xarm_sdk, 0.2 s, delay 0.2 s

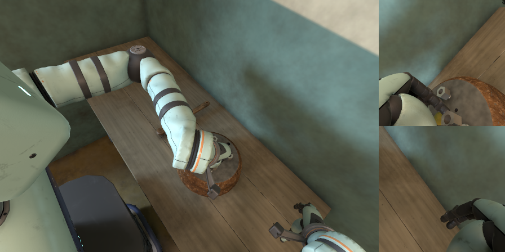R 517 -302 132, 0 0 -100, 99 17 0, 81, tips 13 -8 104, 18 86 105, 3 86 106. L 452 -75 155, -1 0 -100, -100 1 1, 8, tips 13 -24 104, 13 -52 105, 6 -37 55. Base. Camera 233 -165 632, 41 40 -82, 78 -61 10
right.set_servo_cartesian([517.3, -302.0, 132.0, -179.9, -0.1, 99.9])
right.set_gripper_position(850)
right.move_thumb(12.8, -7.9, 104.0)
right.move_index(18.1, 86.0, 105.0)
right.move_middle(3.4, 86.2, 105.5)
left.set_servo_cartesian([452.4, -74.5, 155.2, 179.6, 0.3, -90.4])
left.set_gripper_position(82)
left.move_thumb(13.0, -24.4, 104.2)
left.move_index(13.2, -52.3, 105.5)
left.move_middle(5.5, -37.2, 55.4)
base.move(0.0, 0.0, 0.0)

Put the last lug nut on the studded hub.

right.set_servo_cartesian([517.5, -301.9, 132.2, -179.9, -0.1, 99.9])
right.move_thumb(13.3, -8.4, 103.6)
right.move_index(18.2, 86.1, 105.0)
right.move_middle(3.4, 85.6, 105.5)
left.set_servo_cartesian([452.0, -74.8, 155.4, 179.3, 0.1, -90.2])
left.set_gripper_position(53)
left.move_thumb(12.8, -25.9, 103.7)
left.move_index(13.0, -49.8, 104.4)
left.move_middle(5.6, -37.1, 58.0)
base.move(0.0, 0.1, 0.0)
